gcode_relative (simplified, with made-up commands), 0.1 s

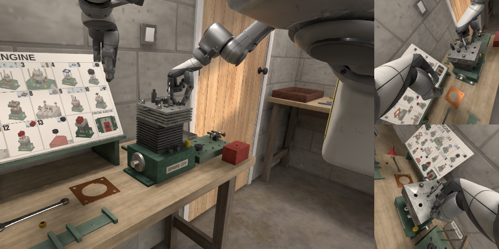R 609 -70 255, -1 0 -100, 83 55 -1, 4, tips 16 37 134, 17 65 135, 7 48 72, -11 45 63. L 595 192 352, 0 0 -100, -82 58 0, 11, tips 15 -31 134, 17 -70 136, 6 -47 80, -11 -43 71. Base. Camera 43 512 422, 64 -71 -29, -73 -68 6

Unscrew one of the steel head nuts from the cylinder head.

T1 G91 G1 X0.4 Y0.4 Z0.0 A0.2 B0.0 C-11.1 S7.9
T1 M100 (thumb) -0.5 -1.0 -0.2
T1 M100 (index) -0.4 1.7 0.0
T2 G91 G1 X0.1 Y0.4 Z-0.1
